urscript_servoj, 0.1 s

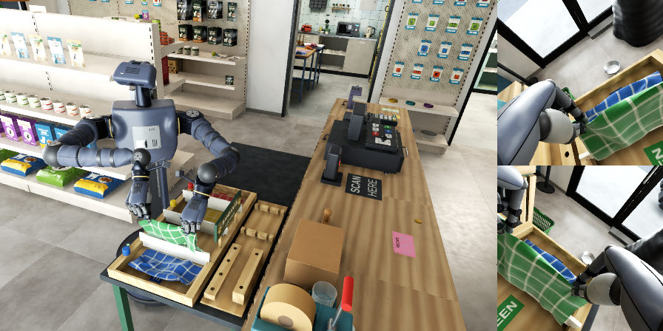R joints 95 18 -90 94 56 -87 104, 602 -5 181, 8 20 -98, 92 -39 0, 0, tips 14 43 125, 17 54 126, 7 45 63, -10 43 56, -22 42 51. L joints 78 25 -58 63 73 -71 -2, 704 124 175, -5 -7 -100, -82 57 0, 0, tips 8 -41 124, 18 -49 125, 6 -45 63, -10 -43 56, -22 -42 51. Torso joints 632. Base. Camera 1576 58 929, -83 26 -49, 27 96 5
servoj([1.6544, 0.3227, -1.5680, 1.6452, 0.9795, -1.5148, 1.8112]) # right
rq_move(255) # right
set_thumb([0.014, 0.043, 0.125]) # right
set_index([0.017, 0.054, 0.126]) # right
set_middle([0.007, 0.045, 0.063]) # right
set_ring([-0.010, 0.043, 0.056]) # right
set_little([-0.022, 0.042, 0.051]) # right
servoj([1.3610, 0.4304, -1.0081, 1.0924, 1.2818, -1.2463, -0.0397]) # left
rq_move(255) # left
set_thumb([0.008, -0.041, 0.124]) # left
set_index([0.018, -0.049, 0.125]) # left
set_middle([0.006, -0.045, 0.063]) # left
set_ring([-0.010, -0.043, 0.056]) # left
set_little([-0.022, -0.042, 0.051]) # left
set_torso([0.632])
set_base([0.000, 0.000, 0.0000])

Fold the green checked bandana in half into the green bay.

servoj([1.6490, 0.3306, -1.5687, 1.6277, 0.9742, -1.4986, 1.7927]) # right
set_thumb([0.017, 0.069, 0.115]) # right
set_index([0.021, 0.027, 0.114]) # right
set_middle([0.007, 0.044, 0.063]) # right
set_little([-0.021, 0.041, 0.051]) # right
servoj([1.3676, 0.3992, -1.0111, 1.0440, 1.2751, -1.2334, -0.0564]) # left
set_thumb([0.018, -0.066, 0.115]) # left
set_index([0.021, -0.027, 0.114]) # left
set_base([0.000, 0.000, -0.0002])
